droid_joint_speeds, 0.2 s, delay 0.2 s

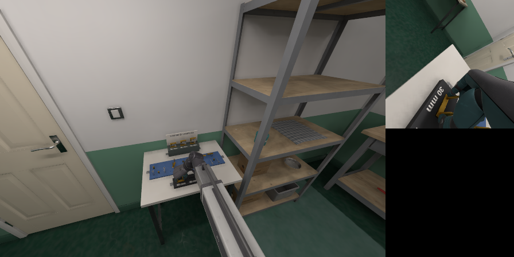R joints -21 86 93 34 -76 -101, 576 312 35, 25 2 -97, -37 93 -7, 18, tips 14 21 122, 15 74 123, 7 34 78, -8 29 71, -17 31 64. Torso joints 581. Base. Camera 43 180 783, 84 8 -53, 9 -100 0

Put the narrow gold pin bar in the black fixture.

[0.00, 0.00, 0.000, 0.00, 0.00, 0.00, 0.80, -0.004, -0.022, 0.001, -0.005, 0.025, 0.000, 0.000, 0.000, 0.000, -0.004, 0.001, 0.003, 0.000, 0.000, 0.000, 0.000, 0.000, 0.000, 0.00]
